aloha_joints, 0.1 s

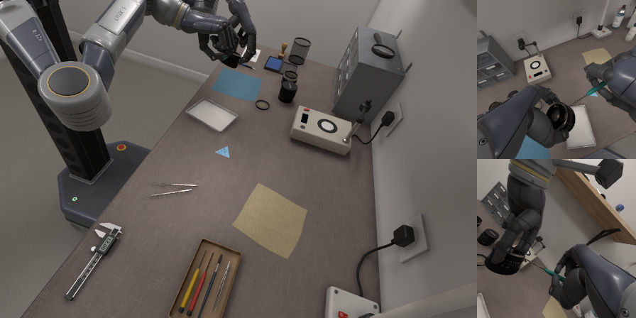R joints 19 78 -79 115 14 -89 62, 514 10 255, 56 0 -83, 79 30 53, 0, tips 18 35 107, 19 54 108, 7 45 64, -10 43 57, -22 42 52. L joints 35 68 -51 100 63 -101 56, 496 108 219, -23 -36 -91, -97 0 25, 55, tips 15 -13 124, 24 -83 125, 6 -84 125, -10 -43 55, -22 -42 51. Torso joints 536. Camera 685 -605 596, -8 65 -75, 94 30 16
[0.607, 1.191, -0.887, 1.740, 1.092, -1.762, 0.971, 0.57, 0.015, -0.013, 0.124, 0.024, -0.083, 0.125, 0.006, -0.084, 0.125, -0.010, -0.043, 0.055, -0.022, -0.042, 0.051, 0.339, 1.353, -1.372, 2.016, 0.252, -1.548, 1.090, 0.00, 0.018, 0.035, 0.107, 0.019, 0.054, 0.108, 0.007, 0.045, 0.064, -0.010, 0.043, 0.057, -0.022, 0.042, 0.052, 0.536]

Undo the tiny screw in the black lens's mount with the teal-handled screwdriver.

[0.608, 1.191, -0.887, 1.740, 1.092, -1.762, 0.970, 0.41, 0.019, -0.056, 0.111, 0.021, -0.061, 0.121, 0.006, -0.063, 0.120, -0.010, -0.044, 0.055, -0.021, -0.042, 0.051, 0.406, 1.307, -1.498, 2.076, 0.022, -1.442, 1.150, 0.00, 0.018, 0.039, 0.105, 0.020, 0.048, 0.105, 0.007, 0.045, 0.064, -0.010, 0.043, 0.057, -0.022, 0.042, 0.052, 0.537]
